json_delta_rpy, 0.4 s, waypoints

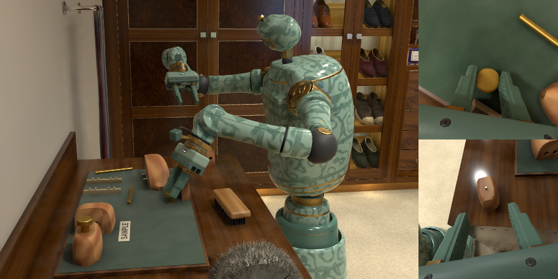R 473 45 188, -19 74 -64, 97 25 1, 50. L 556 521 43, 52 20 -83, 36 -93 0, 28. Base. Camera 599 1671 499, -12 -96 -27, -99 12 1

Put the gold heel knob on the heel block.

{"right": {"position": {"x": -0.1, "y": 0.0, "z": 0.1}}, "left": {"position": {"x": -1.1, "y": -5.7, "z": 44.8}, "rotation": {"roll": 0.0, "pitch": 0.1, "yaw": -4.0}, "grip": 0.17}, "base": {"forward": 0.0, "left": -0.1, "turn_left": 0.0}}
